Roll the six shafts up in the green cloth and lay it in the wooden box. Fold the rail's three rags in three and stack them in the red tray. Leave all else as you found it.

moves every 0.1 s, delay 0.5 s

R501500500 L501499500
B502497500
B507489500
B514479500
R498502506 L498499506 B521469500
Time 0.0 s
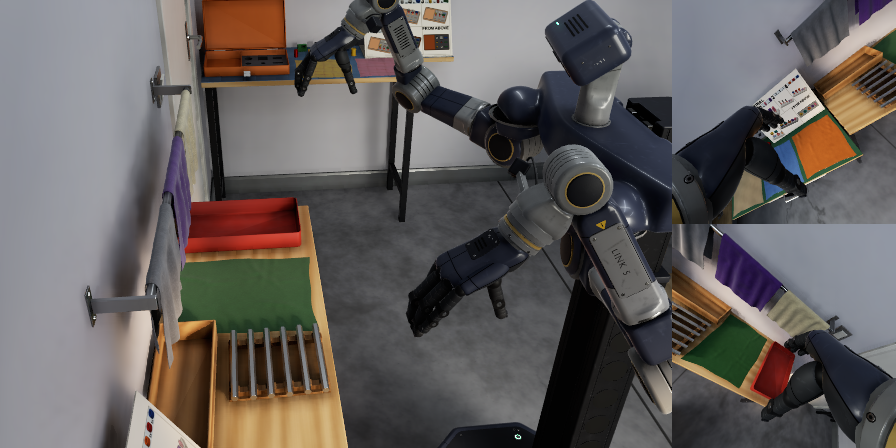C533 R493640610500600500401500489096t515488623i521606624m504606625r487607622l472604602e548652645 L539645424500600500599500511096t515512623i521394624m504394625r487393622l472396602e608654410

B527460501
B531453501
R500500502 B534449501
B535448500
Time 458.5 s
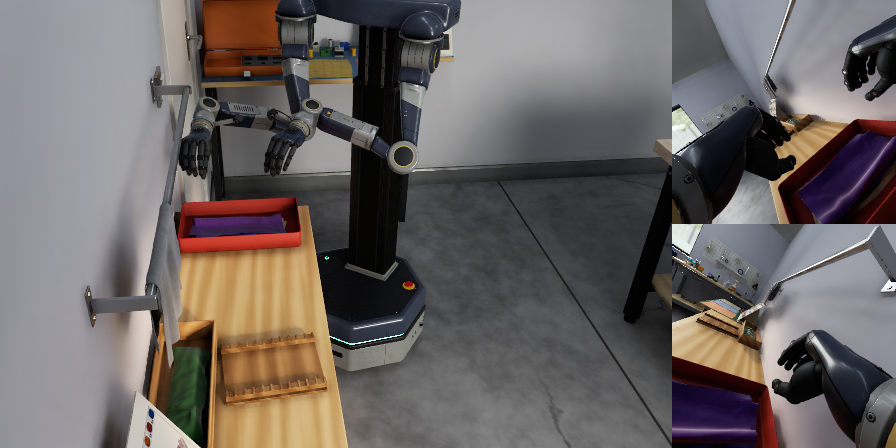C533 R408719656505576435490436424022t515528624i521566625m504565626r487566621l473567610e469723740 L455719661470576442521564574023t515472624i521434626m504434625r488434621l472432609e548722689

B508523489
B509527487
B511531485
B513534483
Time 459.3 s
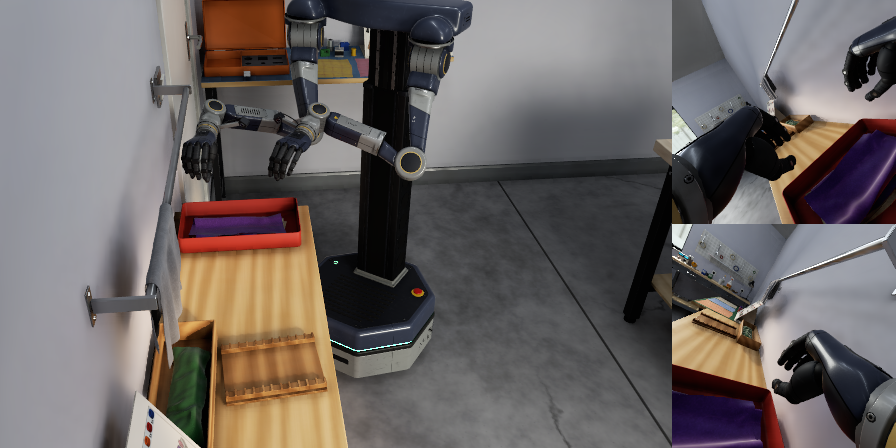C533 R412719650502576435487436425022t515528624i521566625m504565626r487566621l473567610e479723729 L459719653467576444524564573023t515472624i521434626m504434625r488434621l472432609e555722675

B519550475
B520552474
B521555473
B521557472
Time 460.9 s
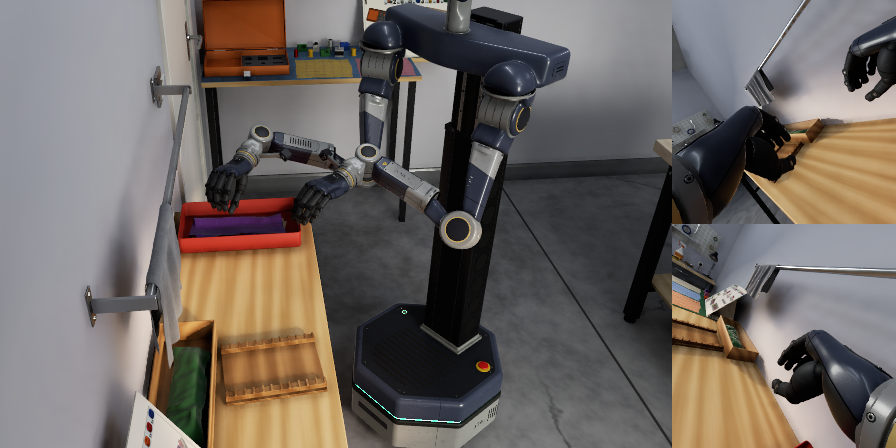C533 R433719607481576438463436433022t515528624i521566625m504565626r487566621l473567610e522723659 L479719595450576458546564561023t515472624i521434626m504434625r488434621l472432609e576722583

B527570465
B526569466
B526568466
B526568467
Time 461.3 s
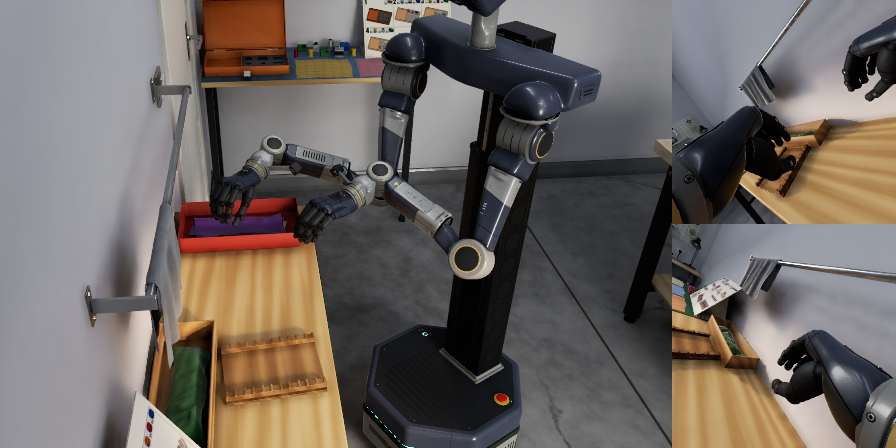C533 R436718594475576440457436437022t515528624i521566625m504565626r487566621l473567610e529723641 L481719577446576463552564556023t515472624i521434626m504434625r488434621l472432609e577722560

B526567467
B525565468
B524563469
B523562469
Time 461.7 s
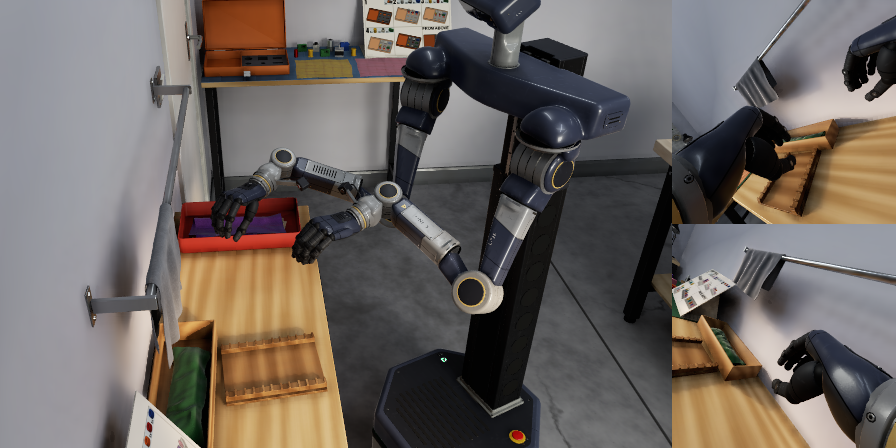C533 R438718577468576443450436442022t515528624i521566625m504565626r487566621l473567610e537723609 L481719555442576469558564550023t515472624i521434626m504434625r488434621l472432609e573722523

B523560470
B522557471
B521555473
B520553474
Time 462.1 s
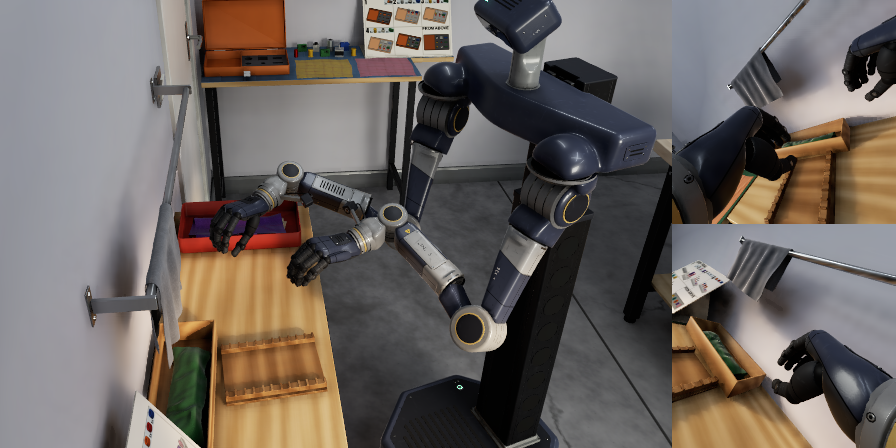C533 R439718562463576447444436447022t515528624i521566625m504565626r487566621l473567610e540723584 L479719536440576475563564544023t515472624i521434626m504434625r488434621l472432609e568722495

L501499501 B518550475
B517547477
B516544478
B516541480
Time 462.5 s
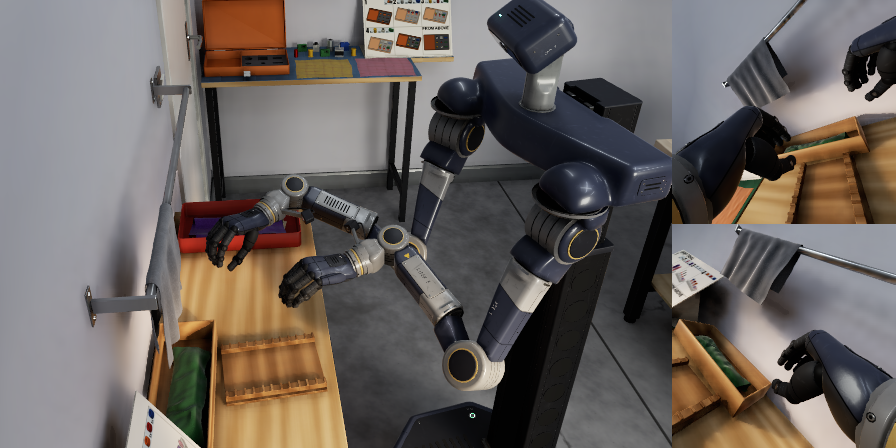C533 R438718549458576450440436453022t515528624i521566625m504565626r487566621l473567610e540723563 L475719519438576481566564538023t515472624i521434626m504434625r488434621l472432609e560722471

B514538481
B513535483
B511531485
B510527487
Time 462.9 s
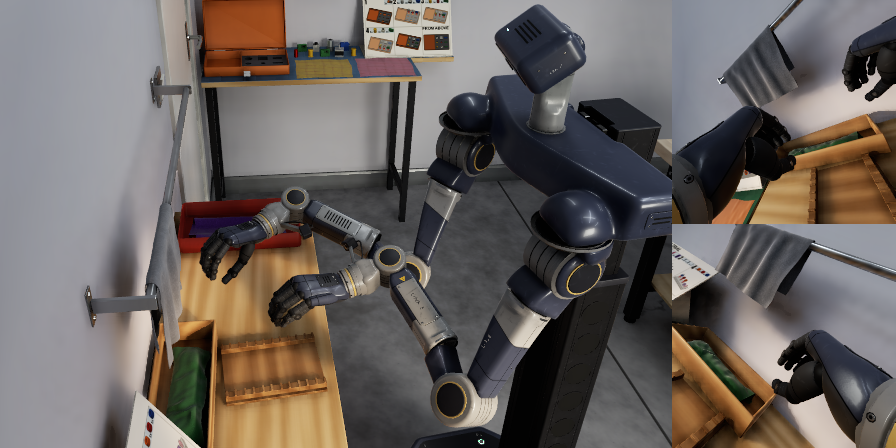C533 R436718538454576453436436457022t515528624i521566625m504565626r487566621l473567610e540723545 L471719506436576485569564533023t515472624i521434626m504434625r488434621l472432609e553722452

B508523488
B507520490
B506516492
B505512494
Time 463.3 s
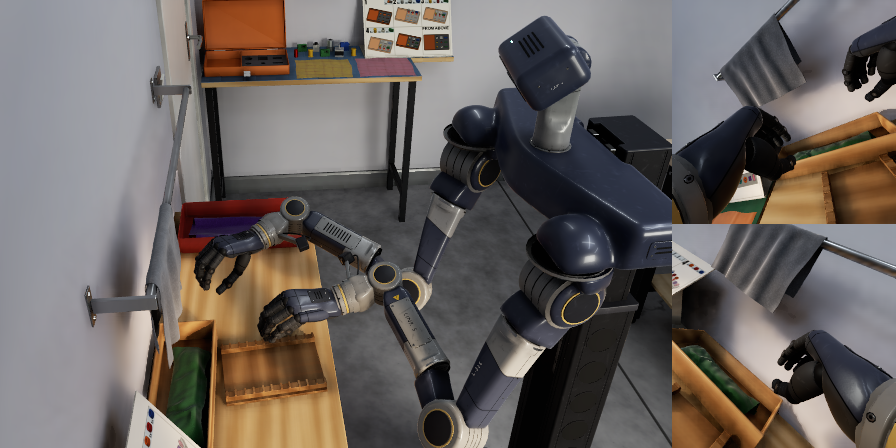C533 R434718530452576456434436461022t515528624i521566625m504565626r487566621l473567610e538723532 L467719496436576489571564529023t515472624i521434626m504434625r488434621l472432609e547722438

B503508496
B501505498
hold
hold
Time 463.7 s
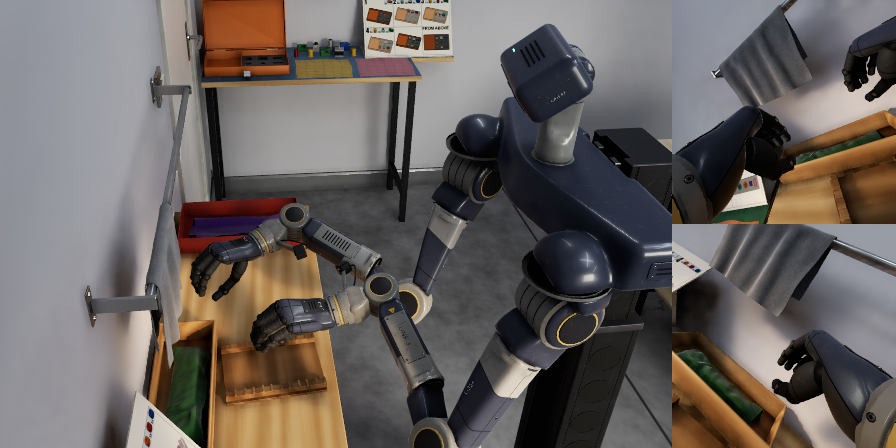C533 R433718525451576458433436463022t515528624i521566625m504565626r487566621l473567610e537723524 L465719490435576491572564527023t515472624i521434626m504434625r488434621l472432609e542722431

hold
hold
hold
hold
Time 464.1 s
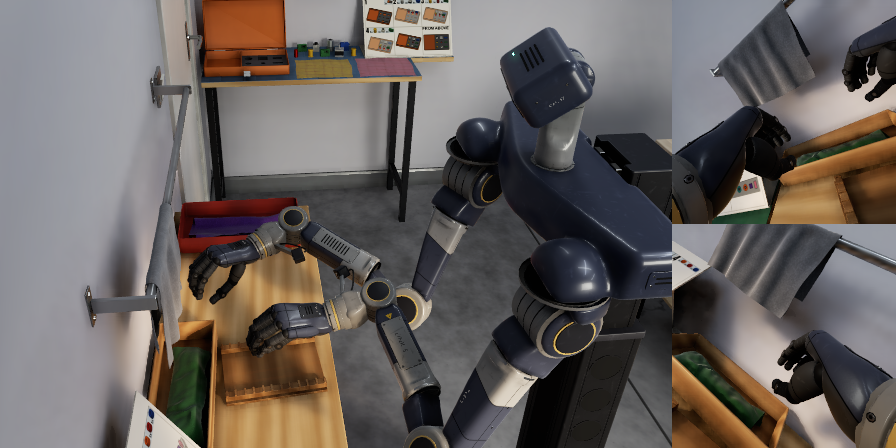C533 R433719524450576458432436464022t515528624i521566625m504565626r487566621l473567610e537723522 L464719488435576492572564526023t515472624i521434626m504434625r488434621l472432609e541722429

hold
hold
Re503505510
Re506510520
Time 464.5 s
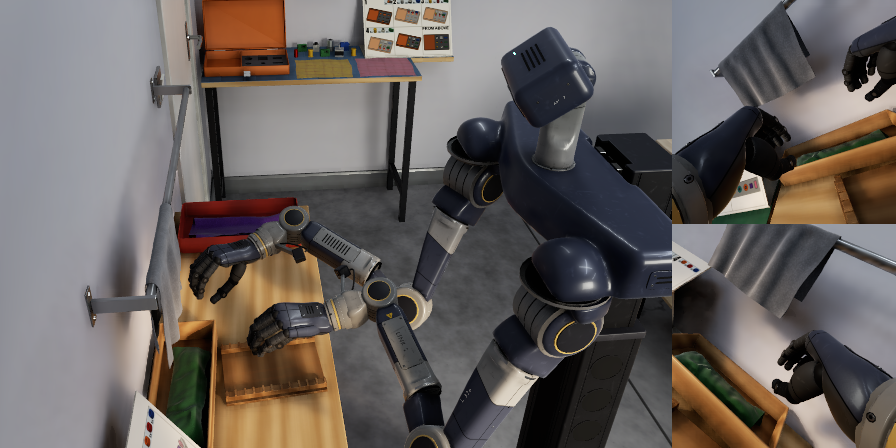C533 R433719524450576458432436464022t515528624i521566625m504565626r487566621l473567610e537723522 L464719489435576492572564526023t515472624i521434626m504434625r488434621l472432609e541722429

Re507511524
Re507509523
Re506507522
Re505506521
Re504505520
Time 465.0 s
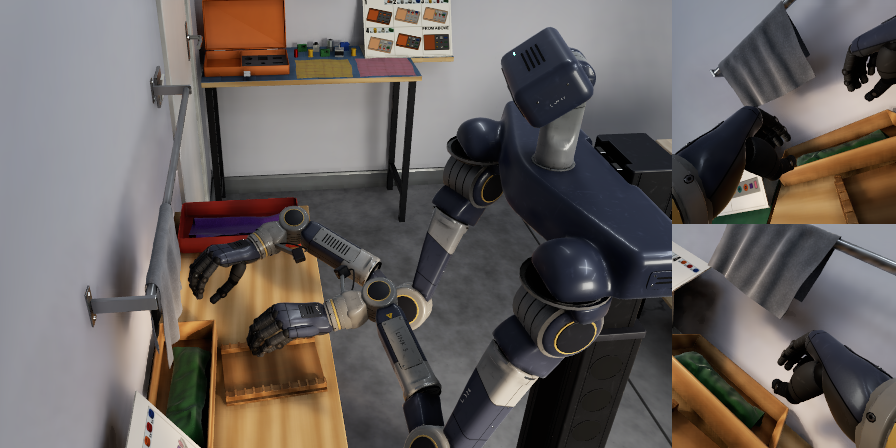C533 R433718524450576458432436464022t515528624i521566625m504565626r487566621l473567610e538725526 L464719488435576492572564526023t515472624i521434626m504434625r488434621l472432609e541722429

Re504504519
Re503503519
Re503502519
Re503501518
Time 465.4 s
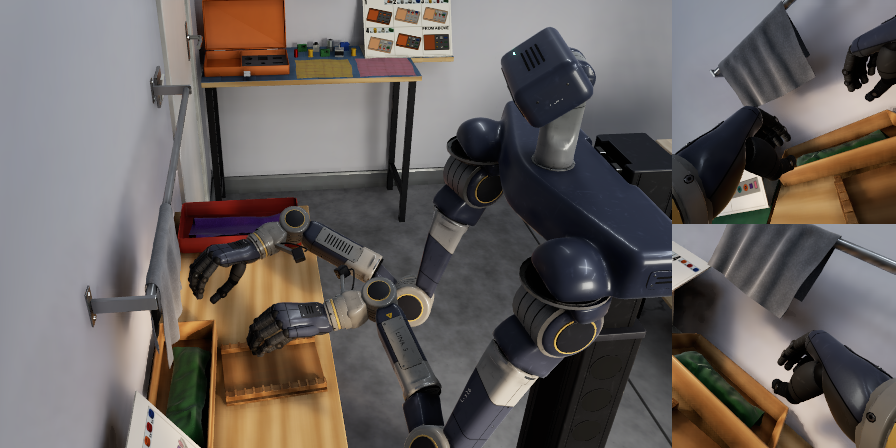C533 R433718524450576458432436464022t515528624i521566625m504565626r487566621l473567610e540728534 L464719489435576492572564526023t515472624i521434626m504434625r488434621l472432609e541722429

Re502500517
Re502500517
Re502500518
Re501499518
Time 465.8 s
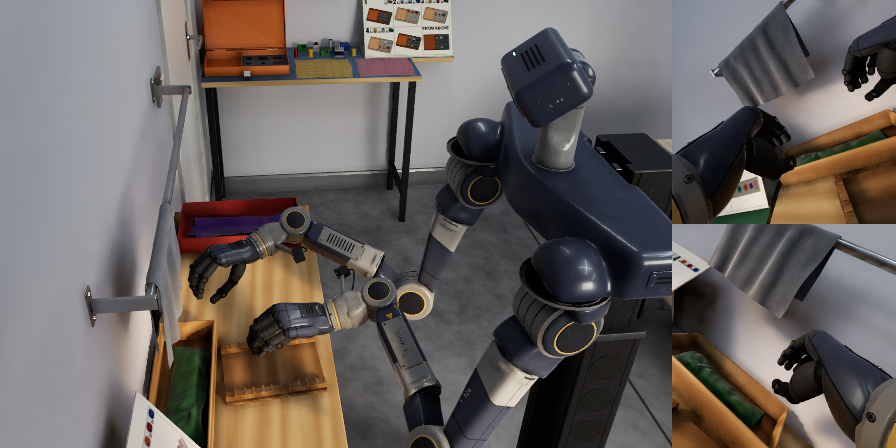C533 R433719524450576458432436464022t515528624i521566625m504565626r487566621l473567610e543730545 L464719489435576492572564526023t515472624i521434626m504434625r488434621l472432609e541722429

Re501498518
Re501498519
Re501497519
Re500496520
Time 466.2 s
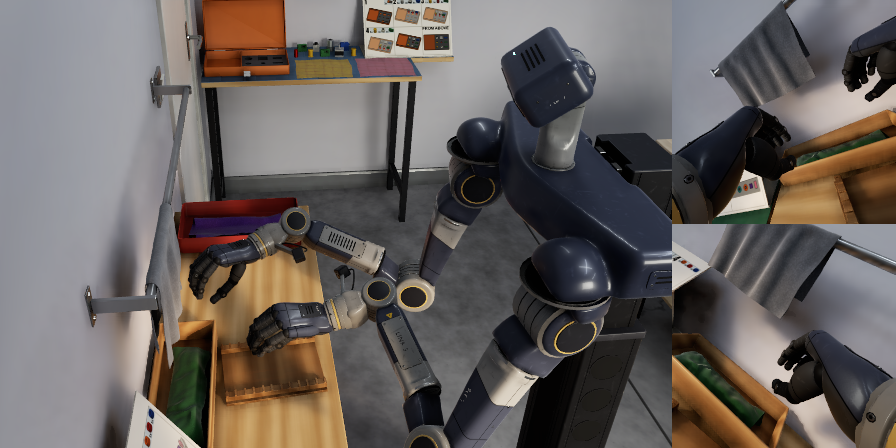C533 R433719524450576458432436464022t515528624i521566625m504565626r487566621l473567610e544730552 L464719489435576492572564526023t515472624i521434626m504434625r488434621l472432609e541722429

Re500495520
Re500494521
Re499493522
R501499499e499492524
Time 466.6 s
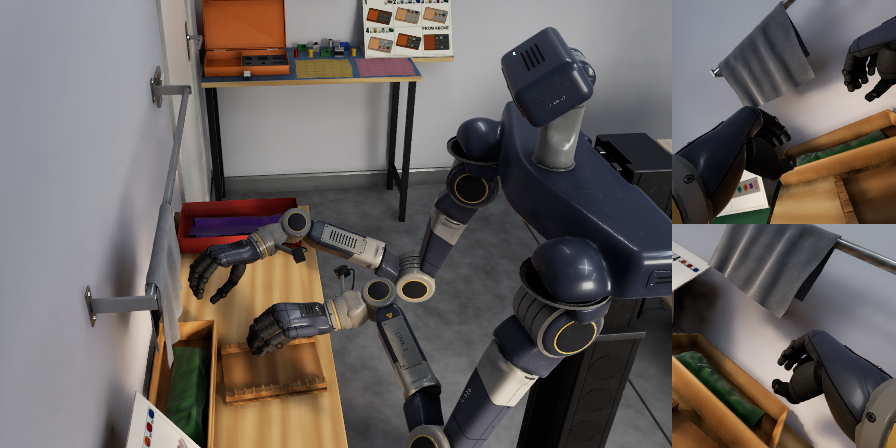C533 R433719524450576458432436464022t515528624i521566625m504565626r487566621l473567610e544729560 L464719489435576492572564526023t515472624i521434626m504434625r488434621l472432609e541722429

Rt500495500i500505500m500505500r500505500l500506500e499491522 L501499499t500505500i500495500m500495500r500495500l500495500
R502498498500501502500t500486500i500513500m500513500r500514500l500513500 L500498497499500501500t500513500i500487500m500487500r500486500l500486500
R503497495501502504500t500486500i500513500m500514500r500514500l500513500 L499497494498501503500t500513500i500487500m500487500r500486500
R505496491501503506500l500509499 L497495490496502505500m500491500
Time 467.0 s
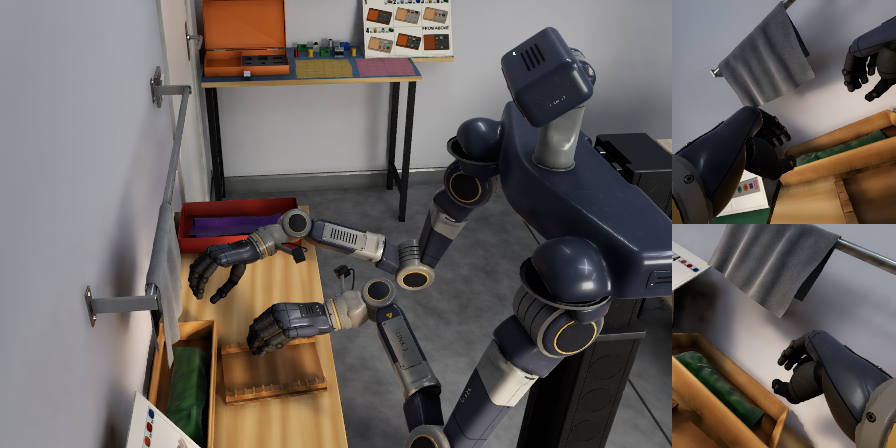C533 R433719524450576458432436464022t515528624i521566625m504565626r487566621l473567610e545727569 L464719489435576492572564526023t515472624i521434626m504434625r488434621l472432609e541722429

R507495488502504509500 L495493486494502507500l501497500
R508493486502505512500 L493491482493503509500
R508492484502507513500 L492490480492503511500
R508492483503507514500 L491490479491503512500
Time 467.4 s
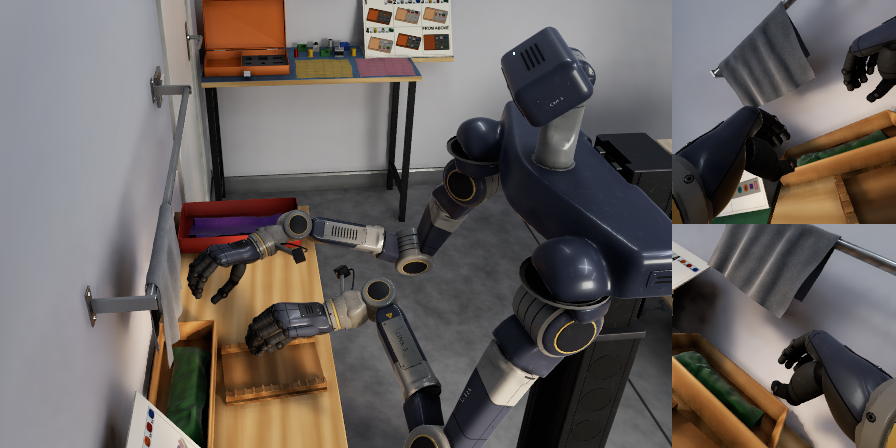C533 R433718524448575459433434465040t515520624i521574625m504574626r487575622l473577610e546726574 L464718488434575491571565525040t515480624i521426626m504425625r488425621l472422610e542722428

R509492483503507516500 L490490478490504512500e507494475
R509492483503507516500 L490490478490504513500e506491473
R508492483503508516500 L490489479490504513500e505490474
R508492483503507517500 L490490480491504513500e504489475
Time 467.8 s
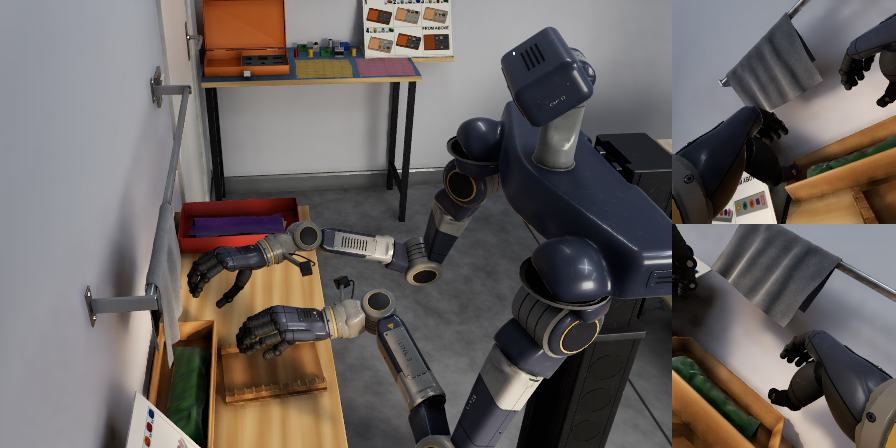C533 R435716519435567464441426467052t515513624i521580625m504581626r487581621l473583609e552730566 L461715481426566487564575516051t515486624i521420626m504420625r488419621l473417609e546723421

R508493484502506517500 L490490480491504513500
R507493487502506516500 L490490481490504513500
R506493487503506516500e502501491 L490491483490504513500
R505493490503505516500e498501495 L490492486491504513500
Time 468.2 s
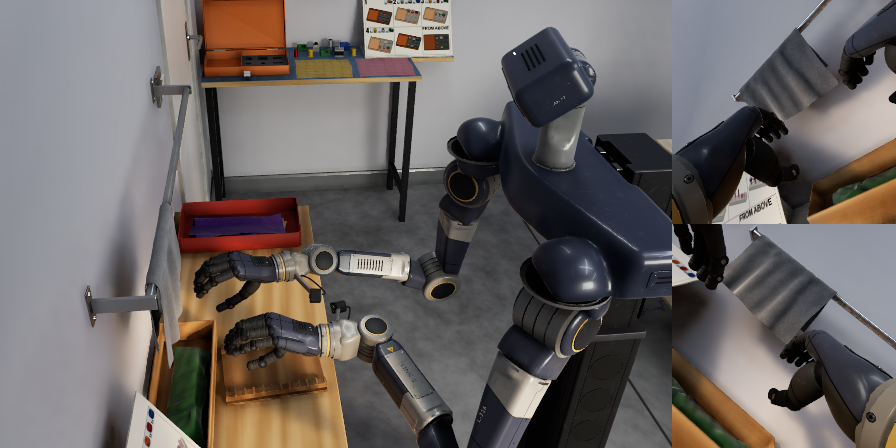C533 R438712512418551475456415470052t515513624i521580625m504581626r487581621l473583609e560733558 L456710472414548483549587500052t515486624i521420626m504420625r488419621l473417609e550719410

R505494491502504515500e494500501 L491492489492504513500
R503495495502503514500 L493493493493504512500
R502496497502501513500 L494494495494504511500
R500496500502499513500 L495495498494505511500
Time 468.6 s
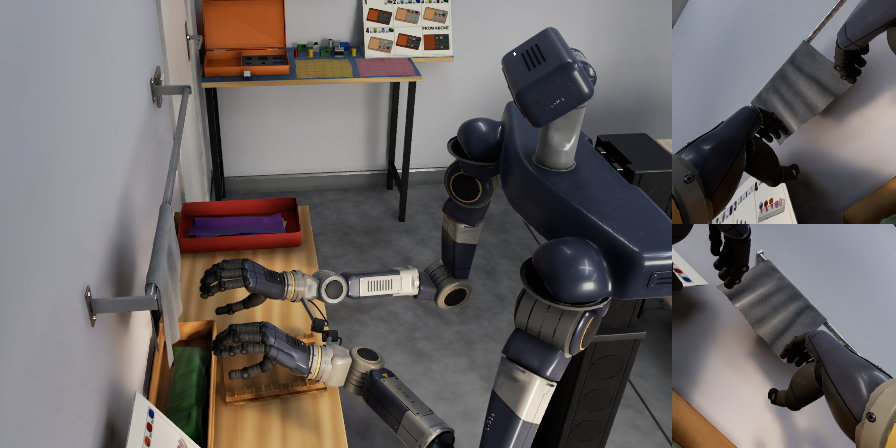C533 R440708506406530485475408470052t515513624i521580625m504581626r487581621l473583609e563734554 L451705463406528482531594483052t515486624i521420626m504420625r488419621l473417609e550713400

R499496501502497512500 L496496499495505512500
R498496501502496512500 L496497499495504512500
R497497501503495512500 L496497499495504511500
R496497501503495512500 L497497500495505511500
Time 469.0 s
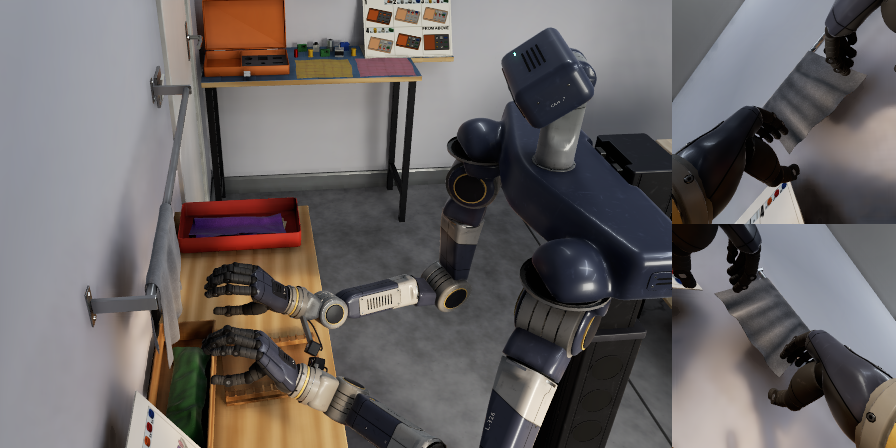C533 R441705503401511491492405468052t515513624i521580625m504581626r487581621l473583609e561734554 L447701459402510485514595472052t515486624i521420626m504420625r488419621l473417609e548709396

R496497501503495512500 L497497500496505511500
R495497501502495511500 L497497499496504510500
R495497501502495509500 L497497499496504509500
R494497500502496508500 L496497499497503508500
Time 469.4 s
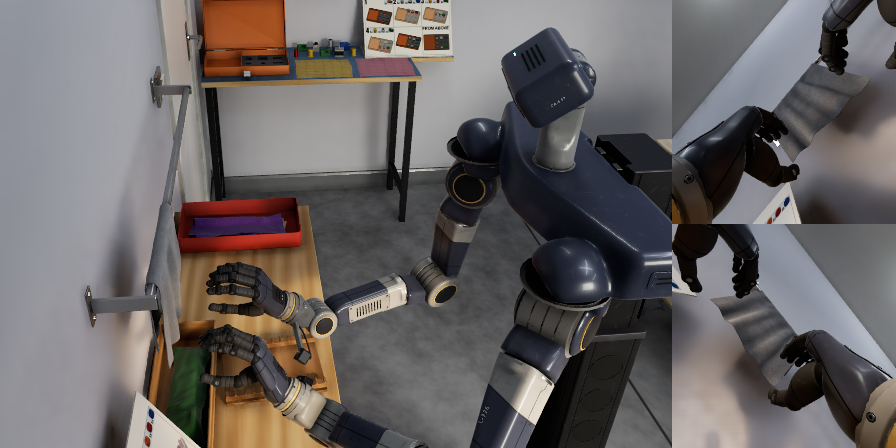C533 R441703502401490487514407466052t515513624i521580625m504581626r487581621l473583609e553732559 L444699458401490493493592462052t515486624i521420626m504420625r488419621l473417609e542703395

R494498500502497506500 L496497499498503506500
R494498500501497504500 L495497499499502504500
R493497500501498502500 L495497499499501503500
R491497500 L494498500
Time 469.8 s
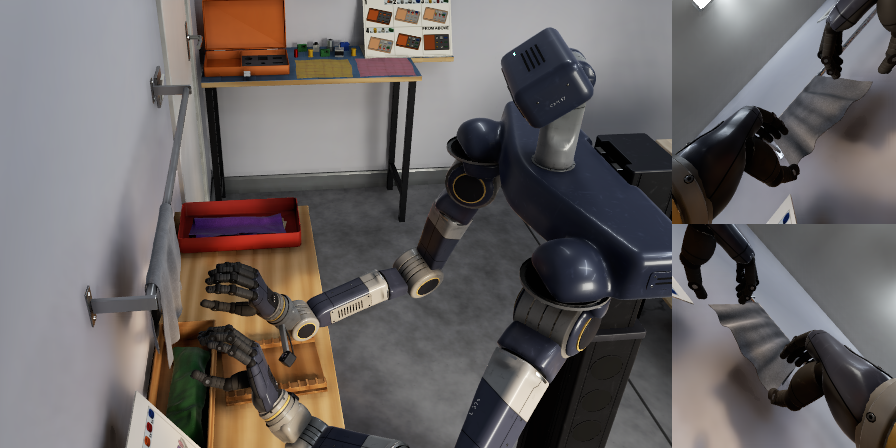C533 R438701502406474479533412464052t515513624i521580625m504581626r487581621l473583609e543729562 L443697458403474501476587457052t515486624i521420626m504420625r488419621l473417609e537700397

R490498499 L491498499
R488498498 L489498499
R486498499 L489498499
R486498499 L490499499
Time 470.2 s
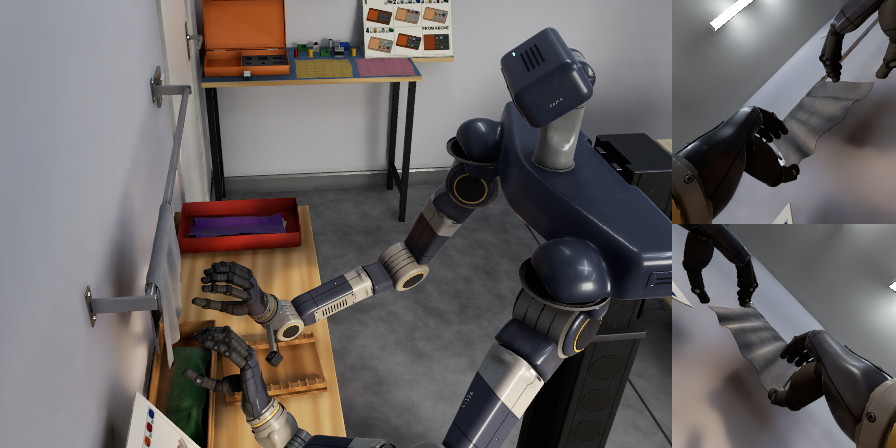C533 R435700502410467473541416464052t515513624i521580625m504581626r487581621l473583609e536725563 L440696458406467506468584456052t515486624i521420626m504420625r488419621l473417609e533699399

R488498499 L490499499
R490498499 L492498499
R493497500 L494496499
R496496500 L496495500
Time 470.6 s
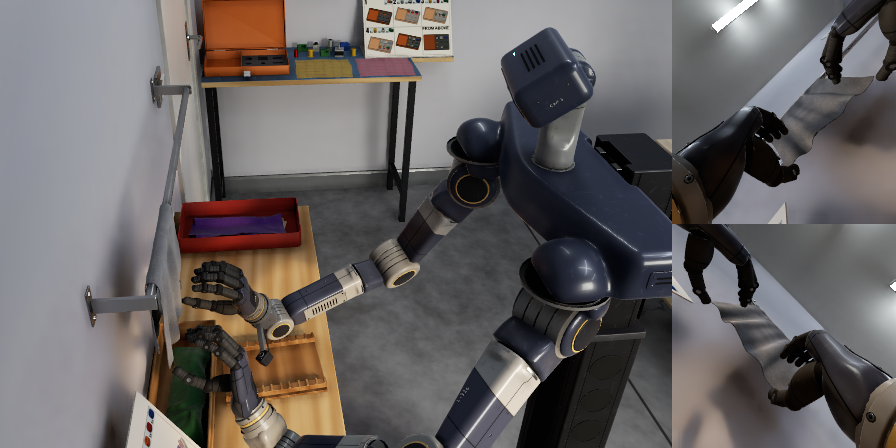C533 R430699501410467473542417464052t515513624i521580625m504581626r487581621l473583609e530723561 L436696457406466506467583456052t515486624i521420626m504420625r488419621l473417609e530698402

R498494500 L498494500
R499494500 L500495500
R500495500 L500495500
R500497501500500501500
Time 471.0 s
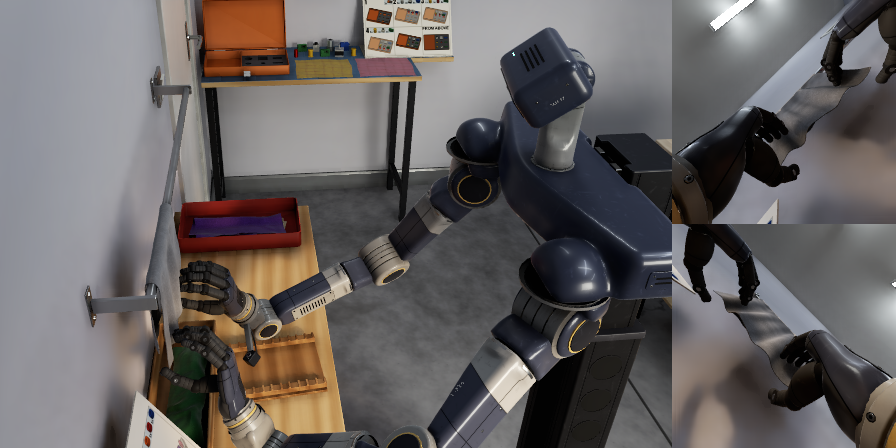C533 R424699501410467473542417464052t515513624i521580625m504581626r487581621l473583609e525720559 L431695456406466506467583456052t515486624i521420626m504420625r488419621l473417609e528697404

hold
hold
R502499500
hold
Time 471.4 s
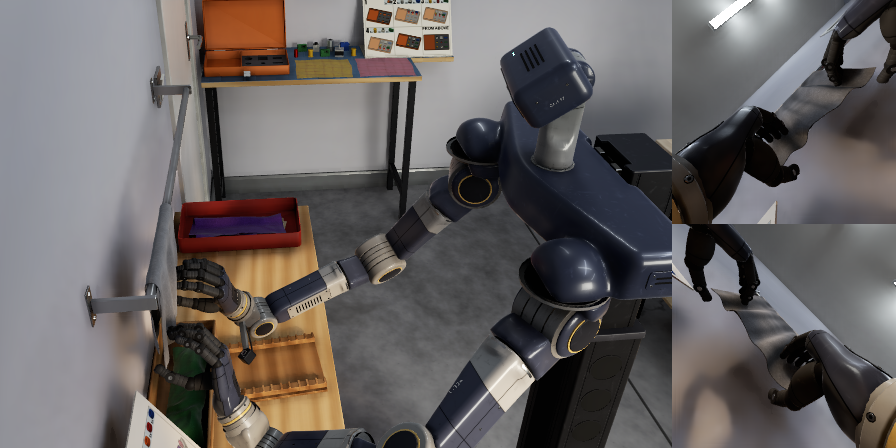C533 R423697500410467473541416464052t515513624i521580625m504581626r487581621l473583609e525719559 L430693456406466506467583456052t515486624i521420626m504420625r488419621l473417609e527696404

hold
hold
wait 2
Rt500506500i500495500m500494500r500495500l500493500 Lt500494500i500505500m500505500r500505500l500504500
hold
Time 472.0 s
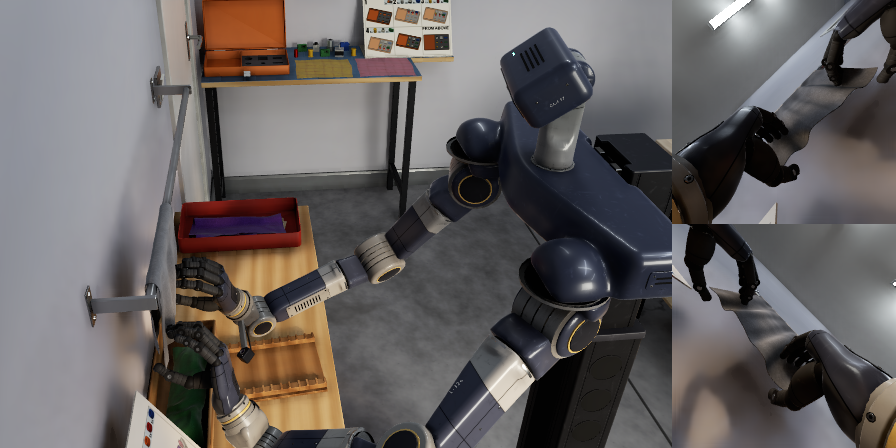C533 R423697501410466473542417464052t515513624i521580625m504581626r487581621l473583609e524719559 L430693456406466506467583456052t515486624i521420626m504420625r488419621l473417609e527696404

Rt500506500i500495500m500494500r500495500l500494500 L502499500i500506500m500505500r500505500l500504500
R502499500t500504500i500495500m500494500r500495500l500494500 Lt500496500i500506500m500505500r500505500l500504500
Rt500503500i500495500m500494500r500495500l500494500 Li500506500m500505500l500504500
Rt500503500i500495500m500494500r500495500l500494500 Lt500497500i500506499m500505500r500505500l500504500
Rt500504500i500495500m500494500r500495500l500495500 Lt500497500i500507499m500505500r500504500l500504500
R502498500t500504500i500495500m500494500r500495500l500495500 L502498501t500497500m500505500r500504500l500504500
R503498501t500504500i501495500m500494500r500495500l500495500 L503498501t500496500i500504500m500505500r500504500l500504500
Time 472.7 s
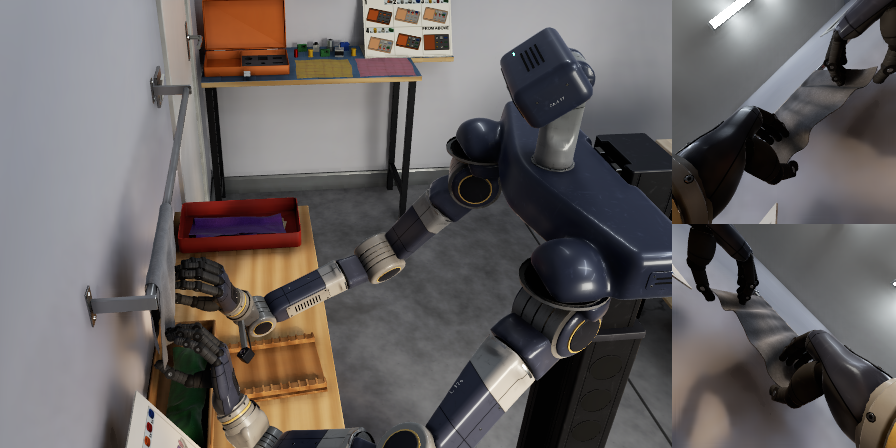C533 R423696501410466473542417464038t515520624i521573625m504573626r487575621l473574609e524719559 L430693456406466506467583456039t515480624i521427626m504426625r488425621l473422609e527696404

R503498501t500504500i501495500m500494500r500495500l500495500 L503498500t500496500i500503500m500505500r500504500l500504500
R504499500t500504500i500495500m500494499r500495500l500496500 L504498500t500496500i500503500m500505500r500504500l500505500
R505499500t500505500i500495500m500494499r500495500l500496500 L505498501t500496500i500504500m500505500r500504500l500505500
R506498501t500505500i500495500m500494500r500495500l500496500 L506499501t500496500m500505500r500504500l500505500
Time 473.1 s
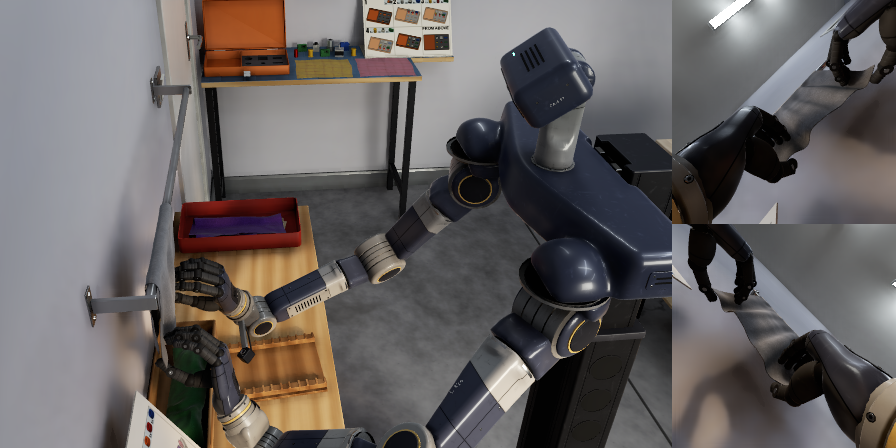C533 R423696500410466473542417464027t515524624i520567625m504565626r487568621l472567609e524719559 L430693456406466506467583456028t515477624i521436625m504433625r488431621l473427609e527696404

R506498501t500505500i500495500r500495500l500496500 L506499500t500496500i500504500m500505500r500504500l500506500
R507499501t500505500i500495500m500495500r500495500l500496500 L507498500t500496500i500504500m500505500r500504500l500506500
R506499501t500505500i500494500m500495500r500495500l500496500 L506499501t500496500i500504500m500505500r500504500l500506500
R504499501t500505500i500494500m500495500r500495500l500495500 L504499501t500496500i500504500m500505500r500504500l500506500
